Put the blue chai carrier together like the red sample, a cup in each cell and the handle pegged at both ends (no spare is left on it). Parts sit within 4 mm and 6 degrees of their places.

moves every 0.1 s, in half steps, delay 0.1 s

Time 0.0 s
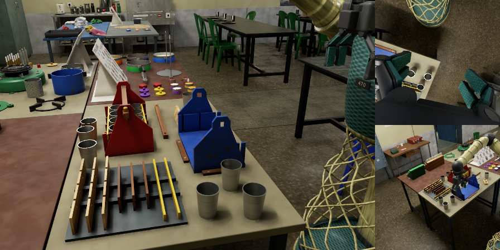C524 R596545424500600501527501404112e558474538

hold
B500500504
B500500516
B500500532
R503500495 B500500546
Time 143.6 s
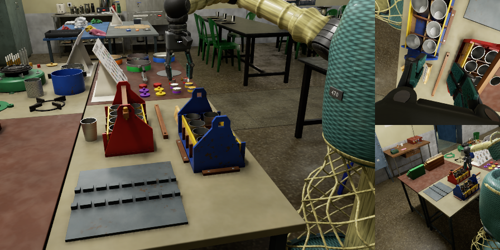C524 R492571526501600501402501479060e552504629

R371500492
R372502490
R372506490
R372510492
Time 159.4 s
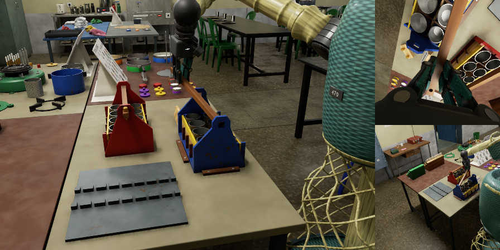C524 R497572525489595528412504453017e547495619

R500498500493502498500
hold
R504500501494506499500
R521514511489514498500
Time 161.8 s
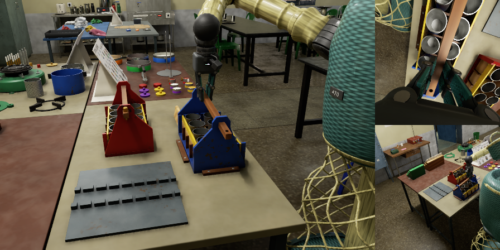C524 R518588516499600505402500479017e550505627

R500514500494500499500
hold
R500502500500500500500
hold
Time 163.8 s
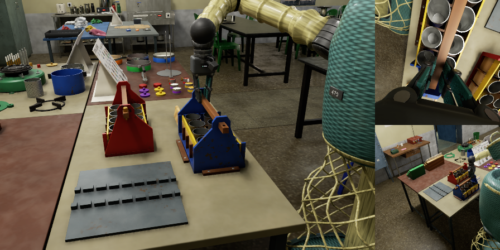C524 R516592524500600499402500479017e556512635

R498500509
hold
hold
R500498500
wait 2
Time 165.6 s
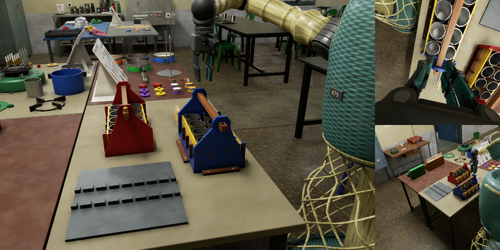C524 R518573534500600499402500479028e569513645

R529518612
R529542604504500499500
R525570587
R517596564504500499500
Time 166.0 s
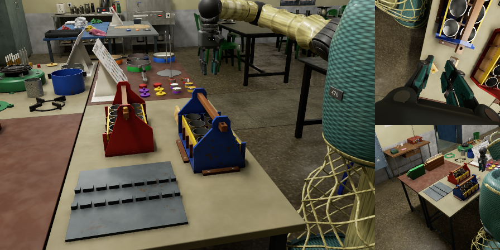C524 R525576559500600499402499479028e590533659

R512606540
R508604523504500499500
R507586511
R503562505
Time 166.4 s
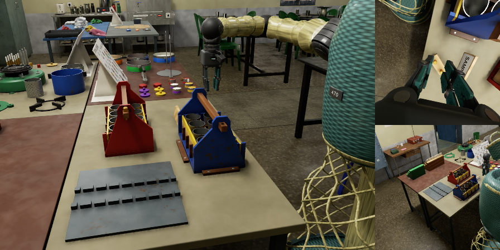C524 R527597569500600500402500479028e601547663

R502534501
R502514500
hold
hold
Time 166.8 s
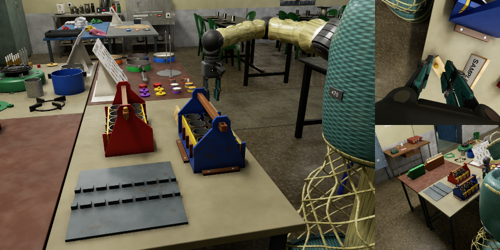C524 R528606570500600501402501479028e603548663

R500514498
R500534498
R500548498
R502554500
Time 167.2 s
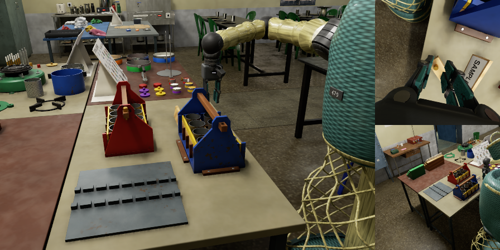C524 R528610570500600501402501479028e602548663

R502544500
R502528500
R500514500500500502500
hold
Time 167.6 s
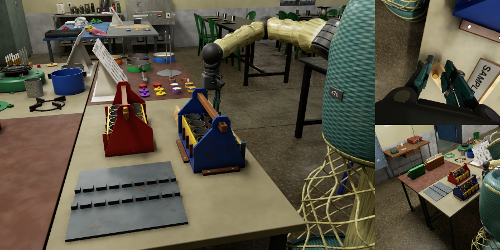C524 R528620570500600501402501479028e601548663

hold
hold
R500498498500500500472
hold
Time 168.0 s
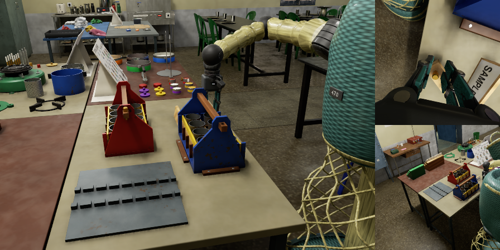C524 R528620570500600501402500479028e602548663

hold
hold
hold
hold
R502488500
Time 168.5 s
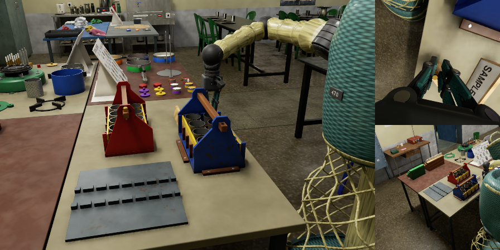C524 R528620570500600501402500479013e601548663

R502470500
R501444496
R500418490
R501404471
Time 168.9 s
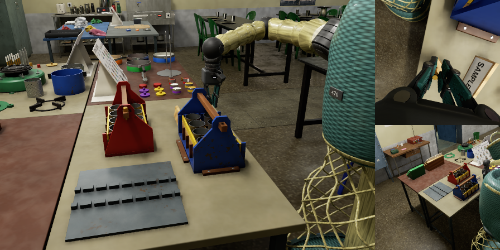C524 R528611569499600501402500479013e602549663

R502402448
R501410426
R503422409
R504432398e408408452
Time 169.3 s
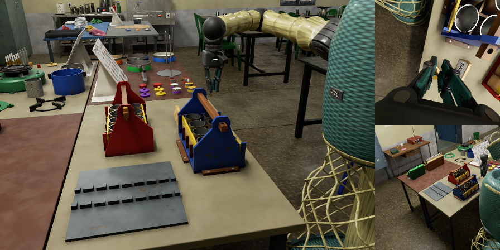C524 R528591557499600502402500479013e593538660

R505444392
R506452388
R505458384
R504462382
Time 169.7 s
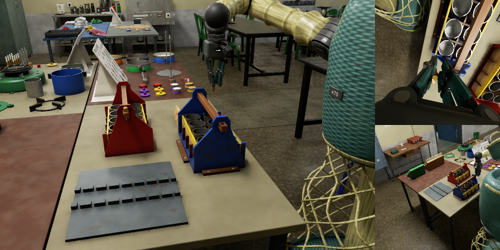C524 R529579534500600502402500479013e572517648

R506466381
R506468381e423428401
R506470381
R504472382
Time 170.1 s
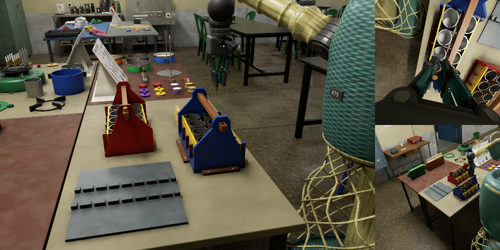C524 R530572508500600502402500479013e554498627

R504470380
R506474379
R506478379e450460385
R506490379
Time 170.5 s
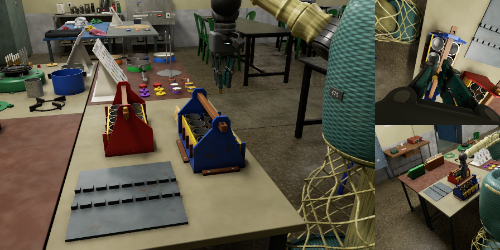C524 R531566482500600502402500479013e540484602

R506504379
R504522390
R504546413
R503556444
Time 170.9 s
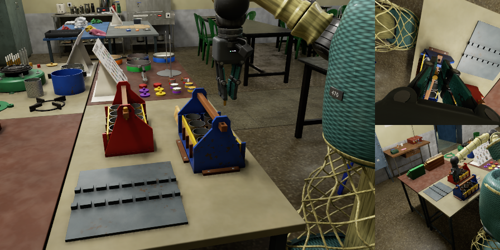C524 R532568458500600503402500479013e531478576

R502550473
R500534490
hold
R502504500
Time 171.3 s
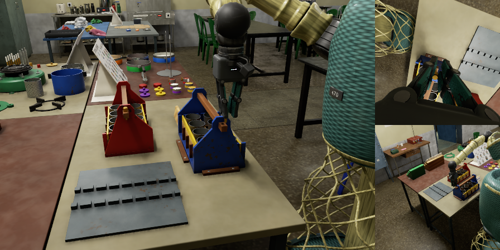C524 R532577453500600502402500479013e526481566

hold
hold
hold
R497500511
R495502520
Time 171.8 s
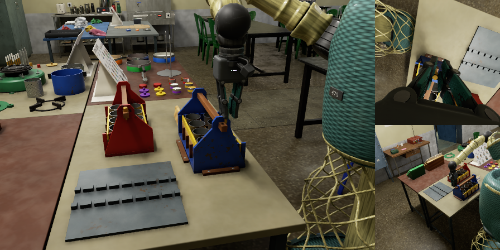C524 R532578453500600501402500479013e526481566

R495504522
R496506517
R497506511
R499508504
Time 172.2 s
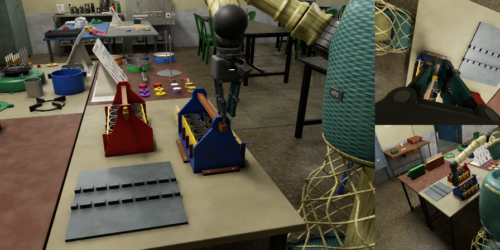C524 R531578457500600501402500479013e526482570

R500510500
R500510500
R500510500
R502508500
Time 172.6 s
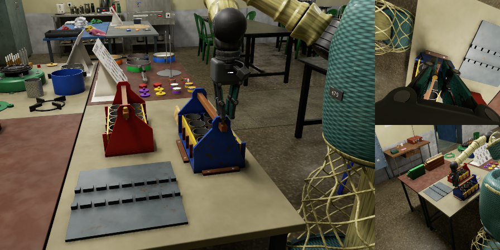C524 R531581458500600502402500479013e526483571

R502504500
hold
R500500498
hold
R500502500
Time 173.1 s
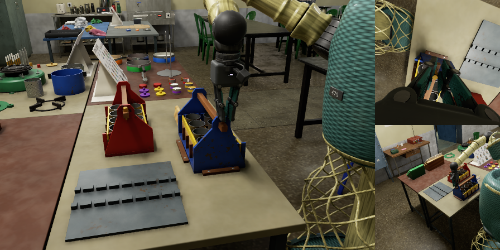C524 R531582458500600501402500479013e526483570

R500510500
R502518500
R500520500
R500520500
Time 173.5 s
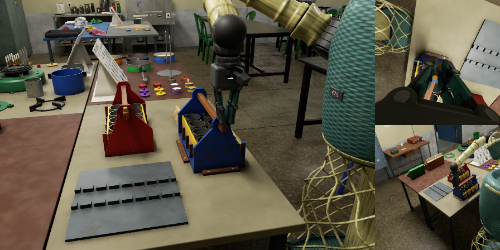C524 R531585458500600501402500479013e525484570

R500516500
R502512500
hold
hold
